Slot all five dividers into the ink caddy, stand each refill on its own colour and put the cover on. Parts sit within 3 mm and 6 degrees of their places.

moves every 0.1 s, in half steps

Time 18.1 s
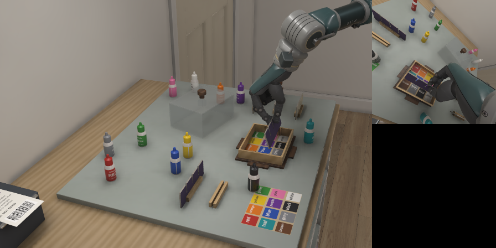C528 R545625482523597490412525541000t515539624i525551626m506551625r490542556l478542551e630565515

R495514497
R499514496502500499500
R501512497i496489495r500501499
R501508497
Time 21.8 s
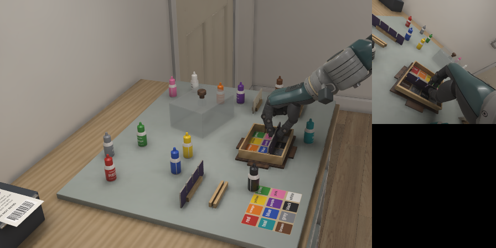C528 R547633481483598508411481542003t515536624i524554626m506554626r490543556l478542551e644568512

R499496498t500491500i500511499m500510499r500499504l500498503
R499492498499500498500t500488500i500513499m500514499r500499503l500499503
R499482498498500494500t500491501i500512500m500511500r500498507l501498506
R499468498497500490500t500496500r500499504l501499503
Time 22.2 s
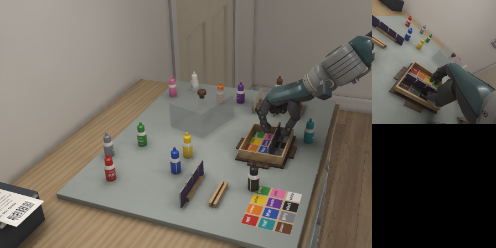C528 R547631481486599507411484542027t514525624i524567625m506567625r490541561l478540555e644568512

R499456498494500489500
R497448499492500490500r500500502l500500502
R496444499488500502500r500500502
R490444501484500516500r500500502
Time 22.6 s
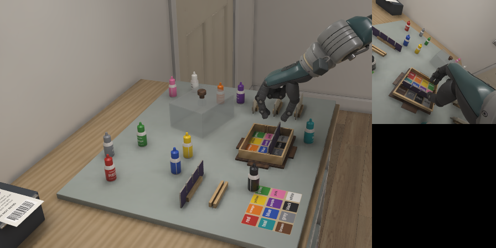C528 R546620481488599500410489543028t515525624i524568626m506568625r490541564l478540558e645566511

R486446502481502525500r500500502l500500502
R482448502481502527500m501501500
R475452500481502527500l501500501
R467458496481500525500r500499501l501499501
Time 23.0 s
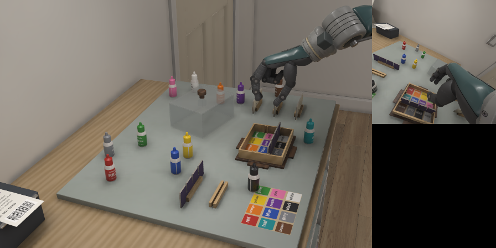C528 R541609481469594487414479546028t515525624i524568626m507568625r490541565l478540559e653565509

R465462495479500526500
R464466493480502523500
R479480494488502514500
hold
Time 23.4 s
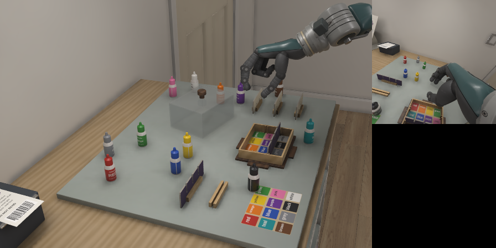C528 R534604480457587477417473549028t515525624i524568626m507569625r490540566l479539560e653565509

R501498497501500502500
hold
hold
R500500494498500501500
R498500488492500501500
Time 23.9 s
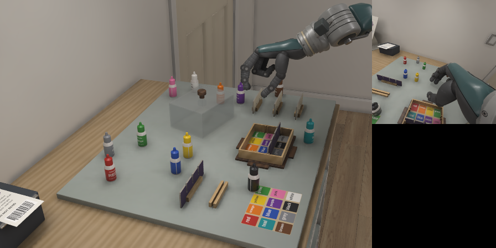C528 R534603480457587476418473550028t515525624i524568626m507569625r490540566l479539560e653565509

R496498480484502501500
R493494473475502500500
R490490463465502501500
R488486456454504500500
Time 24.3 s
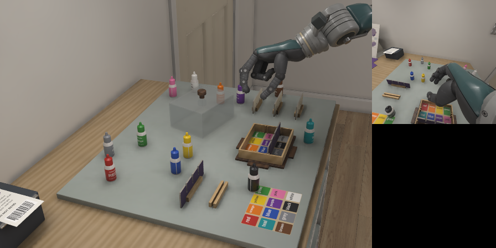C528 R533602475456581461418482555028t515525624i524568626m507569625r490540566l479539560e651565509

R485482448446506501500
R483476442439508499500
R483468440429508496500
R482460439420510492500
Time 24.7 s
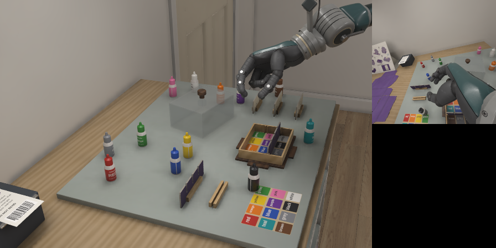C528 R529596462454557432421510561028t515525624i524568626m507569625r490540566l479539560e647565511

R481452441413512490500
R478446444405514487500
R476438451400514482500
R472434459394514478500
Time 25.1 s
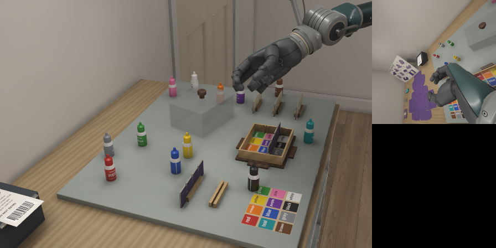C528 R524583450449507414430555545028t515525624i524568626m507569625r490540566l479539560e641566513

R469432468388516473500
R466434479383516469500e465498509
R463436491379516466500
R458442501378514460500
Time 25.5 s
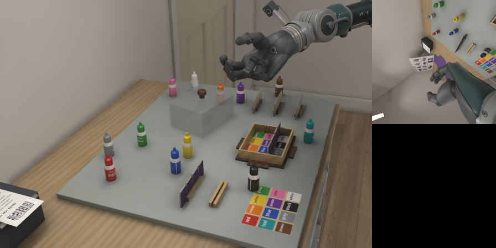C528 R516567448435453439449585489028t515525624i524568626m507569625r490540566l479539560e634566514

R456454508374514457500
R454466515371512453500
R454478519371512453500
R455494523371512452500
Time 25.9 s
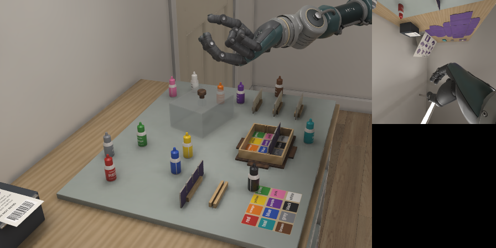C528 R506559455414449497470554422028t515525624i524568626m507569625r490540566l479539560e625567515

R457506522373512451500e463508502
R459520517375512450500e460508498
R464530514377512452500e463514497
R469540508379514451500e466512498
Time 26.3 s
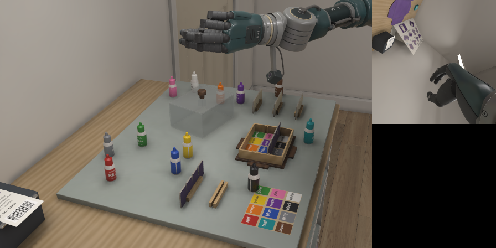C528 R496565461406499533468480407028t515525624i524568626m507569625r490540566l479539560e616569515

R475548500383516452500e463512495
R479550494388518454500e465514495
R486552488395520456500e469512495
R490554482402522456500e469510495
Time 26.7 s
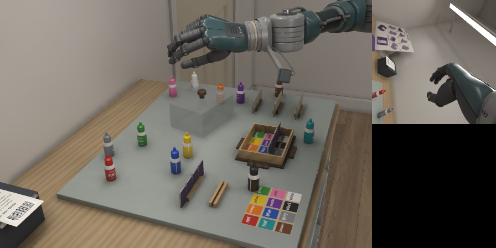C528 R492578460419555521443433452028t515525624i524568626m507569625r490540566l479539560e609572514

R494550477411522458500e471510495
R500548475419522459500e472512492
R506544473426522461500e477510493
R508540472433522463500e477506493
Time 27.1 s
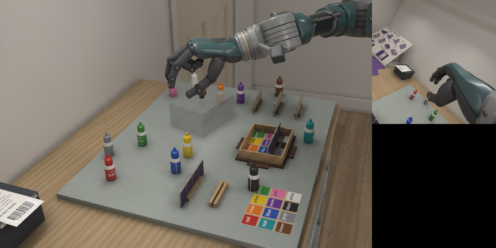C528 R492590455441580489419441505028t515525624i524568626m507569625r490540566l479539560e603574513

R508536472443522466500e482504497
R510530474452520469500
R511524475460518473500
R510520478467514477500
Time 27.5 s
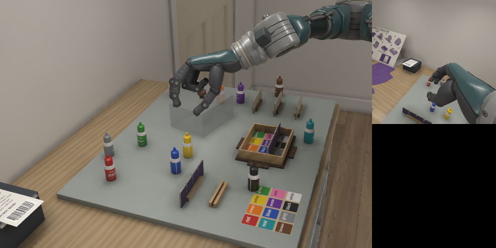C528 R495597449457583465412469535028t515525624i524568626m507569625r490540566l479539560e599576512

R507516483475512481500
R506512487482508485500
R505506490491504490500
R504502492497502497500
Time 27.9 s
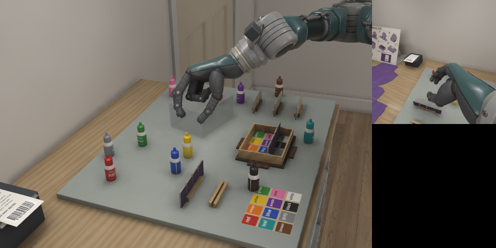C528 R496600446463582456412484544028t515525624i524568626m507569625r490540566l479539560e597577511

hold
R501498497500500500500
hold
hold
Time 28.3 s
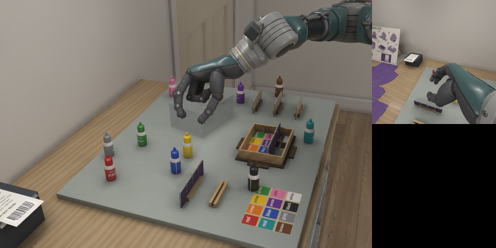C528 R496600446463582456412485545028t515525624i524568626m507569625r490540566l479539560e597577511

R499500496509500495500
R498500494520500485500
R498500492527500479500e455464490
R498502492530500476500
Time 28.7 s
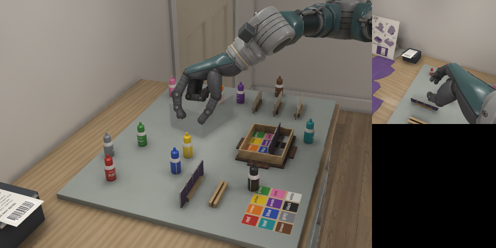C528 R496600446471589466411488543028t515525624i524568626m507569625r490540566l479539560e590573510

R498502492530500476500
R498502492530500476500
R498502492530500476500
R498502492530500476500
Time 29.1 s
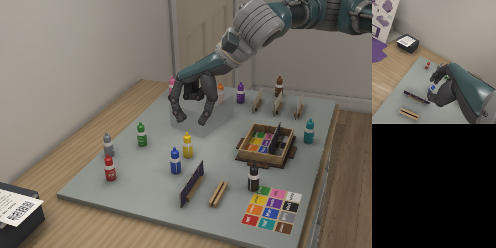C528 R496601445488598486409495542028t515525624i524568626m507569625r490540566l479539560e578566505

R498516492525500479500
R498536494518500486500
R499564498510500492500e487516494
R501588497
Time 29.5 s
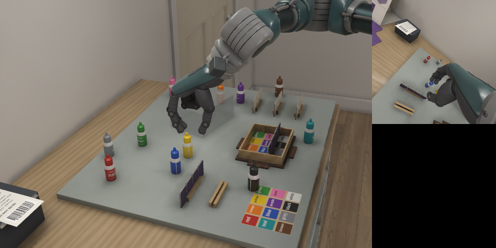C528 R496609445500600500409500541028t515525624i524568626m507569625r490540566l479539560e571565500

R501596497
R501584496
R501556496
R501524497
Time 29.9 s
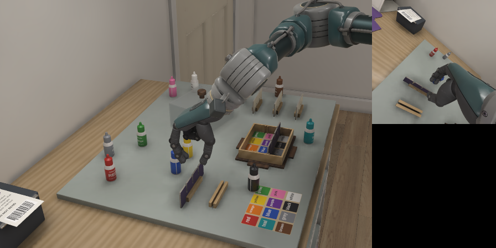C528 R496626445500600500409500541028t515525624i524568626m507569625r490540566l479539560e571574500

hold
R501498497
hold
R501506497
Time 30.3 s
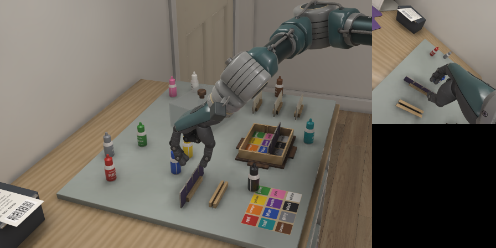C528 R496627445499600500409500541028t515525624i524568626m507569625r490540566l479539560e572574500

R503518501
R503526501
R502526499
R501524497e499504498
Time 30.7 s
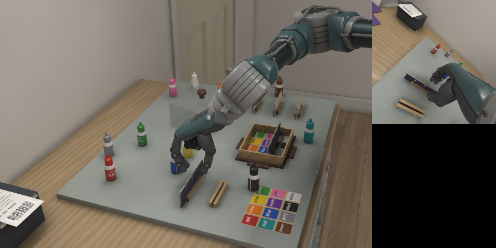C528 R496632446499600500409500541028t515525624i524568626m507569625r490540566l479539560e572577500

R501522497e499504498
R501514497500498500500
R501508497
hold
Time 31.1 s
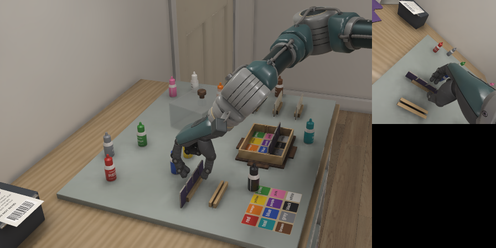C528 R496635446500600500408500540028t515525624i524568626m507569625r490540566l479539560e572577500

hold
Rt500499501i500499500m500499500
Rt500504501i500494500m500495500
hold
R501498497t500506500i500494500m500495500
Rt500506500i500494500m500495500
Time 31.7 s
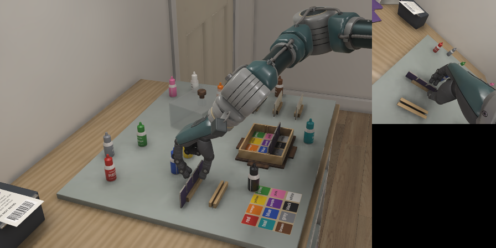C528 R496635446500600500408500540018t515530625i524562626m507563625r490540566l479539560e572577500

Rt500506500i500494500m500495500
Rt500505500i500494500m500495500
Rt500506500i500494500m500495500
Rt500506500i500494500m500495500
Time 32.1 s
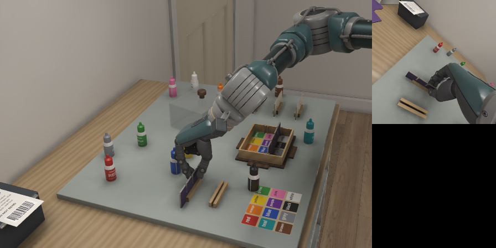C528 R496635446500600500408500540004t515537625i524555626m507557625r490540566l479539560e572577500

Rt500506500i500495500m500495500
Ri500497499m500494500
Rt501507498i499495498m499498499l500500499
Rt502516494i498491496m499496497r500500498l500500498
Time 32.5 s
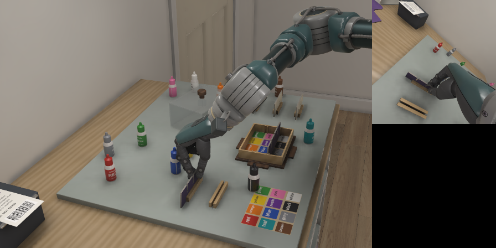C528 R496635446500600500409500540000t515537626i524551626m506553625r490540566l479539560e572577500

Rt503524490i497490496m499493495r500500497l501500497
Rt503525489i497490496r500500497
Rr500500497l501501497
Rt502523490i497490495r500500497
Ri497490495m499494497r500500497l501500498
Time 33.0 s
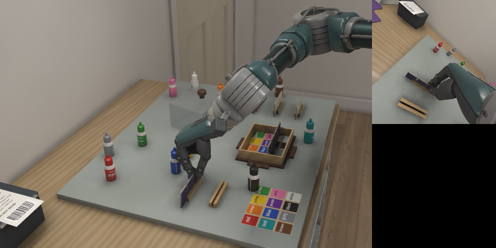C528 R496635446500600500409500541000t515539625i524551626m506552624r490540562l479539556e572577500

Ri497490495r500500497l500500498
hold
Rm500495497r500501497l500500498
hold
Rl500501498
hold
Rr499501499
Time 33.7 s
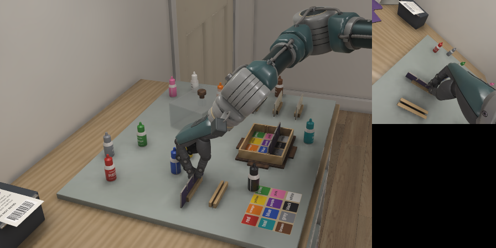C528 R496635446500600500409500541000t515539625i523551626m506552624r490541557l478540552e572577500

hold
Rr500501499l500501499
R502484499
R502458499
R514450512m499496498r500502499l500501500
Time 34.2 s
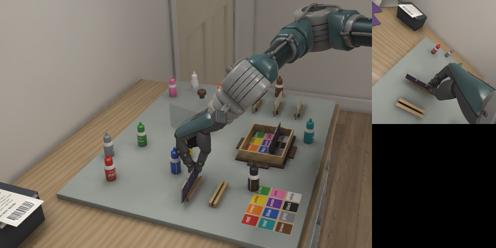C528 R496629446499600500409500541000t514539625i523550625m506553624r490542556l478541551e572576500

R538460532499500498500
R558476555498502494500i498493496m499492496
R565484565496502489500e579482542
R566490569495500485500e584480538
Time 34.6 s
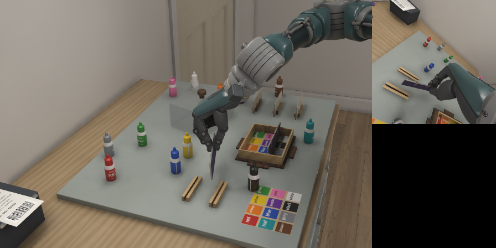C528 R508625458505600498409505541000t512539624i523549625m506554625r490543555l478542551e585572508

R566492567494500483500e587480535
R568494566494502483500t506523490e587484529
R568494568495502485500e586490520
R566494569495502485500e588488518
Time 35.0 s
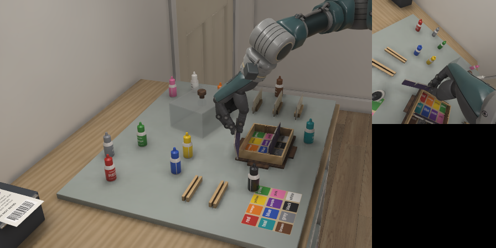C528 R523623473516598493411518542000t513539624i523549625m506554625r490543555l478542551e603569514

R568498568495500485500
R562504562496500489500
R553508552
R536508533
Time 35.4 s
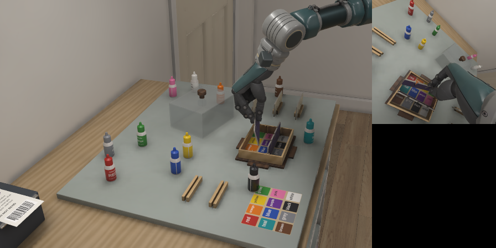C528 R536625486523597491412524541000t513539624i523549625m506554625r490543555l478542551e620567515

R516502512
R502500499501500497500
hold
hold
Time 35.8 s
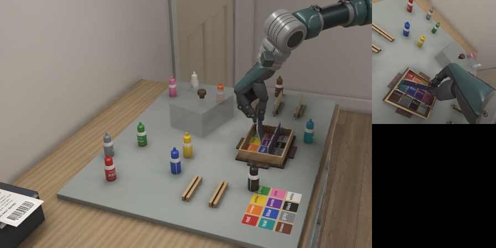C528 R537625487524597491413525542000t513539624i523549625m506554625r490543555l478542551e622568515

R501498497502508499500
R503498495505522496500
R500498494506530494500
R500500494506532494500
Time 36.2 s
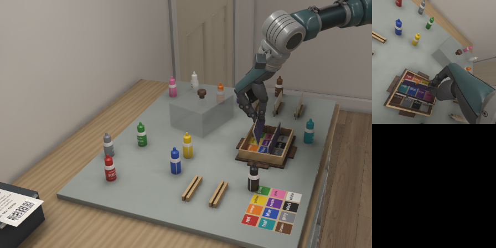C528 R537625486525596490421526556000t513539624i523549625m506554625r490543555l478542551e619568515

R501500496505524496500
R501500497503512497500
hold
hold
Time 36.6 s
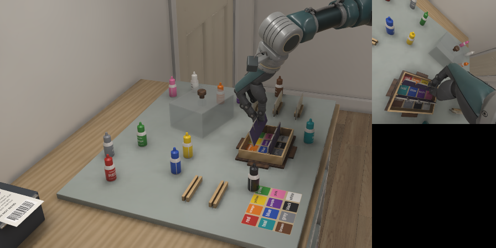C528 R537625486526596490427526563000t513539624i523549625m506554625r490543555l478542551e616568515

R501500497t507524490
R503508497
R503518497498500501500
R502518499
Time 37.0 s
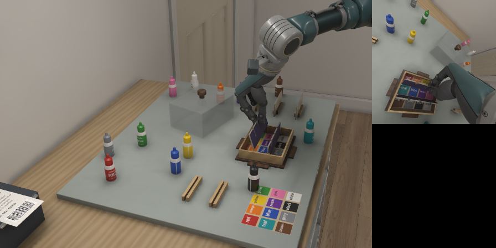C528 R537628486526596489426527562000t513539624i523549625m506554625r490543555l478542551e616568515

R500512500
R498506501
R496502501
R496502499
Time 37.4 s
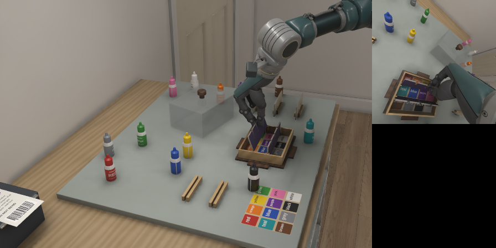C528 R536629487526596489426527562000t513539624i523549625m506554625r490543555l478542551e616569515

R495502497
hold
R502500499501500502500
R505500496502500506500
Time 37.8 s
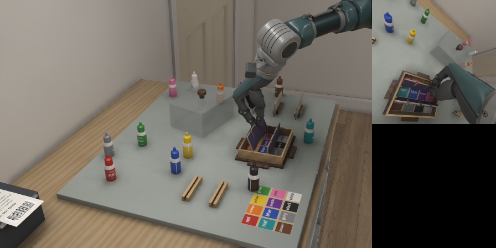C528 R536629487525596489426526562000t513539624i523549625m506554625r490543555l478542551e616569515

R506500494506500511500
R506500494
hold
hold
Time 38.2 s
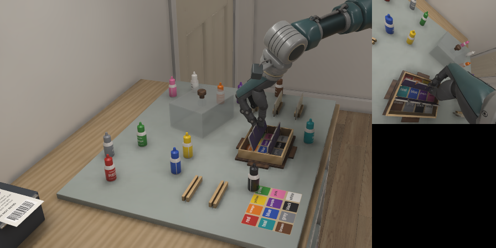C528 R537629486521597491425522563000t513539624i523549625m506554625r490543555l478542551e618570515

hold
R507500496506500513500
R510500492512500525500e538496500
R516502491514500529500
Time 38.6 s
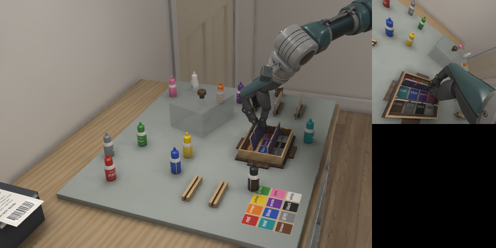C528 R538629486510599497423510563000t513539624i523549625m506554625r490543555l478542551e621569515

R514506491511500528500
R513512494510500524500
R510514492509500522500
R506514494507500515500
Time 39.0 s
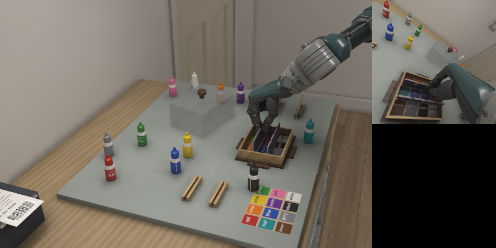C528 R539632485493600504423492563000t513539624i523549625m506554625r490543555l478542551e629571515

R504514494504500507500
R501508497
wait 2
Rt504513496i499497499m500495498
R501500497500498500500t499500500i500501500m500499500
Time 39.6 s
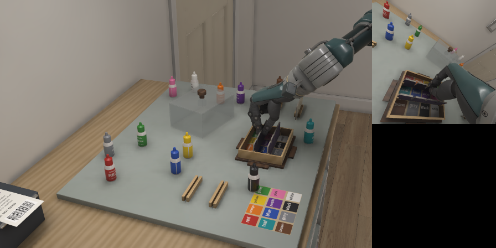C528 R539633485491599505423490563000t513539624i523549625m506554625r490543555l478542551e629572514

Rt500499500m500501500
Rt500499500i500502501m500502500
Rt501499500i500503501m500503500
R501500497t501498500i500505501m500503500
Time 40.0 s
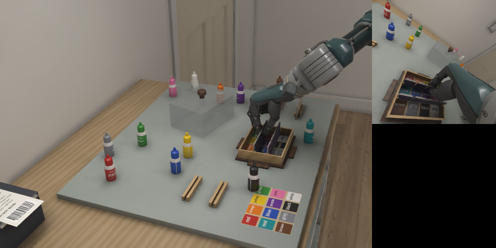C528 R539633485491599505423490563002t512536625i523551626m506556625r490543555l478542551e630572514

R501498497t502492499i501514499m500508500r500498504l501498502
R499494498t502487499i500518499m500513500l500499503
R499480498t501490500i501516499r500498507l501498506
R501468497m500506500l500499504
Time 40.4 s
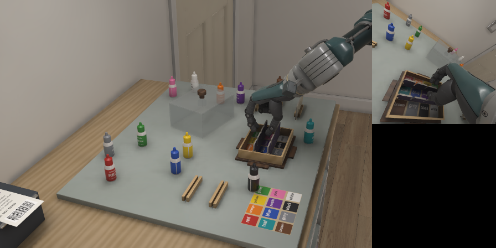C528 R539632485491599505423490563027t515526624i523567625m506568625r490541560l478541554e630571514

R501456497i501503500r500500503
R501450497r500500502l500500502
R501452496r500500502
R501460496
